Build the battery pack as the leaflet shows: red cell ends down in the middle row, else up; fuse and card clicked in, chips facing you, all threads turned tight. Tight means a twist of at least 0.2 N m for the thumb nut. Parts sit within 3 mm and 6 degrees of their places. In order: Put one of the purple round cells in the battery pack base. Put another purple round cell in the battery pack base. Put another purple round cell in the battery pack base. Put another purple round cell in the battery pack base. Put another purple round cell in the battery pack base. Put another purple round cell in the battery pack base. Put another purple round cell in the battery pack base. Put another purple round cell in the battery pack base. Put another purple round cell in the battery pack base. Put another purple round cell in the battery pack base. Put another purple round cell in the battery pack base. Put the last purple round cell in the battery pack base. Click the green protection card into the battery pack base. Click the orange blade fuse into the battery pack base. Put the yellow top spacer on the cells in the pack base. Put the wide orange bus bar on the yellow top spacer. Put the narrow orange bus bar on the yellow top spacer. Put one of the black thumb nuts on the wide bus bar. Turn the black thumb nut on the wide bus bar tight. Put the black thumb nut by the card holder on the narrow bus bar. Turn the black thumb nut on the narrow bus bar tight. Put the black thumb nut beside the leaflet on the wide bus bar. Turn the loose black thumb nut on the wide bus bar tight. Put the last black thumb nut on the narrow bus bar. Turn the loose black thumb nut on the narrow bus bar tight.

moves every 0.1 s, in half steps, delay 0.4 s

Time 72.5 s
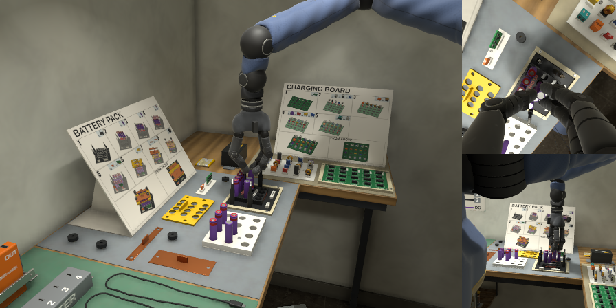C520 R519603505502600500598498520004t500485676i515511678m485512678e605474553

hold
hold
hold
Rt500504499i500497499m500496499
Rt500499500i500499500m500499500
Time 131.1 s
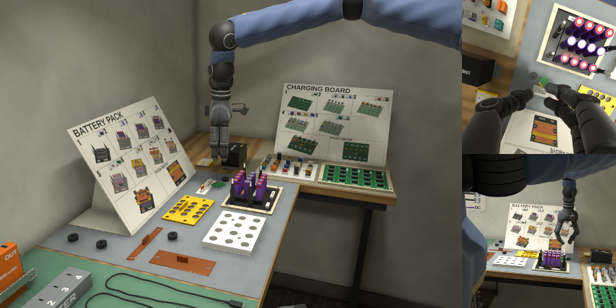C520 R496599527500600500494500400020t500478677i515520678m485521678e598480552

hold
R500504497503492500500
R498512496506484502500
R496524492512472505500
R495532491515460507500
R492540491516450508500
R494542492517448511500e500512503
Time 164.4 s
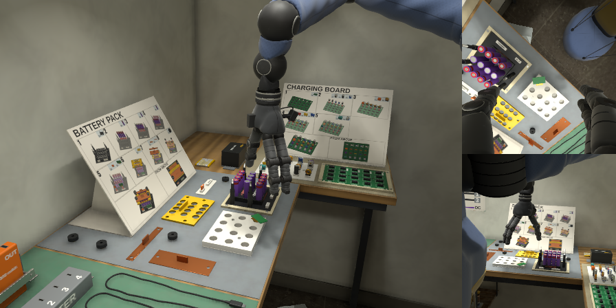C520 R525588464500600499536499407153t500410677i515589678m485590678e590469544

R503498497499502504500t500509499i500489499m500490499
R503498497498502506500t500506499i500489499m500490499
R501498498498500506500t500506500i500489500m500489500
R501498498495500506500t500506500i500488500m500488500
R503498497492500509500t500507500i500487500m500488500
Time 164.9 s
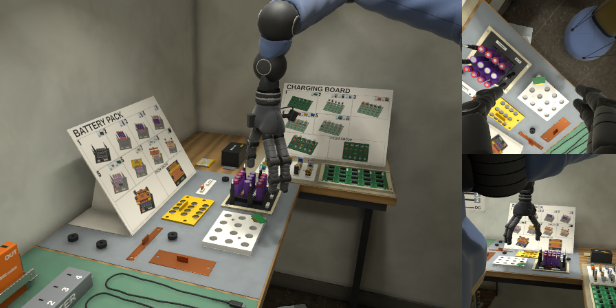C520 R525588464499600499535500406133t500422677i515577678m485577678e591469545

R504498498493502512500t500508500i500488500m500488500
R504498498494502513500t500508500i500488500m500488500
R503498500491502514500t500508500i500488500m500488500
R501498498490500515500t500509500i500488500m500488500
R503498500489502517500t500509500i500488500m500488500
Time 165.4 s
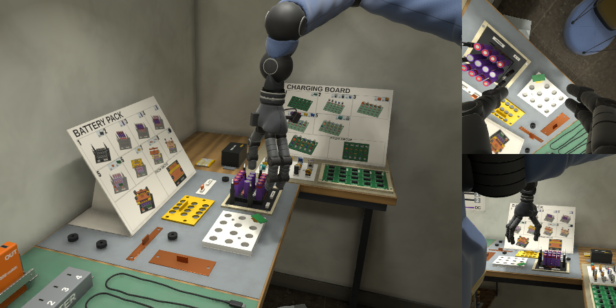C520 R525588464491599494535498406104t500432677i515558678m485559678e598472549

R504498498489502517500t500510500i500488500m500488500
R503500500489502517500t500509500i500495500m500490500
R503500500490500518500t500512500i500495500m500495500
R504502498490500518500t500512500m500497500
R504502498489502517500t500512500
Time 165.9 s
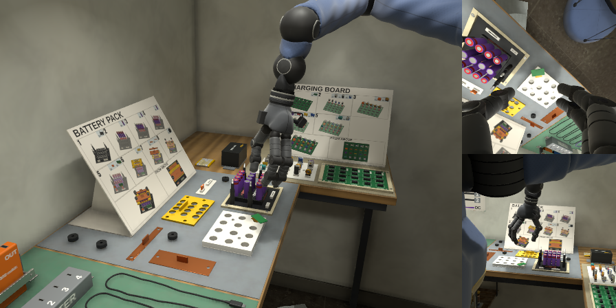C520 R525589465478597486534494406073t500445677i515540678m485541678e611479557

R504502498490502515500t500501500i500497500m500496500
R504504498490502515500t500502500i500499500m500499500
R501506498489502517500t500503500i500498500m500498500
R503510500489502517500t500507499i500497499m500497499
R504512501490500515500t500501500i500499500m500501500
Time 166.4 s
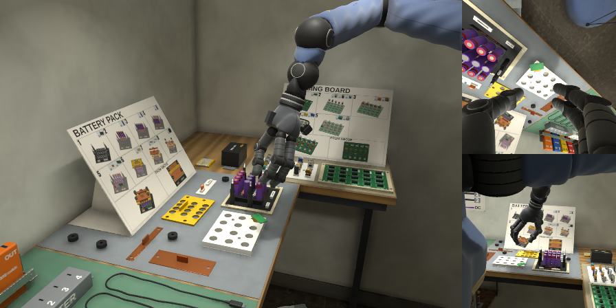C520 R526590465464591478534490406052t500461677i515535678m485535678e625488563

R504514498490500515500t500501500i500502500
R501514498490502515500t500499500e558532509
R503518497491502514500i500502500
R503518500493502512500
R504522498493500512500
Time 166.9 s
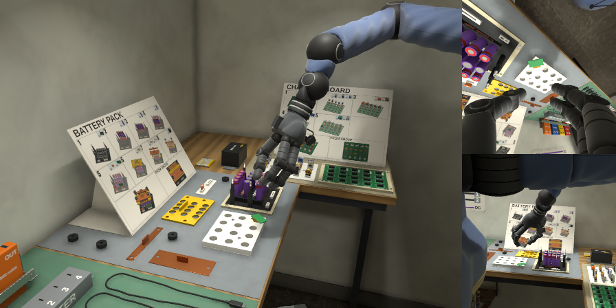C520 R526593465452583470534486407048t500464676i515533678m485534678e639497567

R503524500494500510500
R501526498495500509500
R501526498496502507500
R501526498498502506500
R504524498496500505500
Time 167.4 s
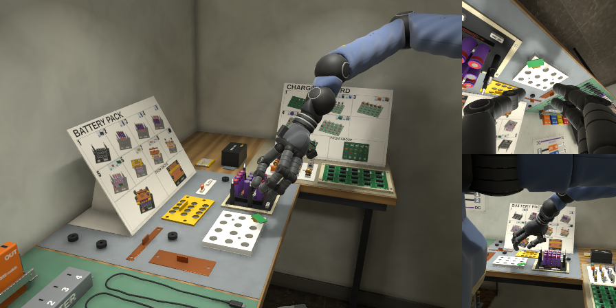C520 R526599465444575466535484408049t500464676i515535678m485535678e649504568

R503522497497500503500
R503518497
R500516497499500502500
R501514498
R501512498
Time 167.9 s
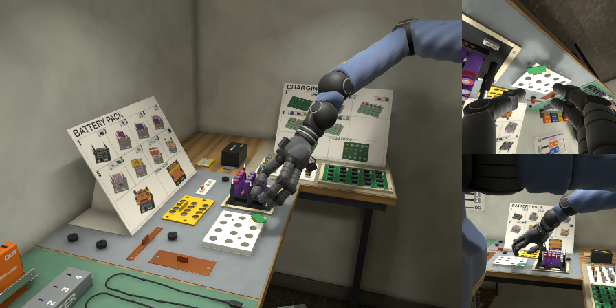C520 R526606465440572464535483408049t500464676i515535678m485535678e652509568

R501508498
R501508496
R500506497
R501502498
R501500498
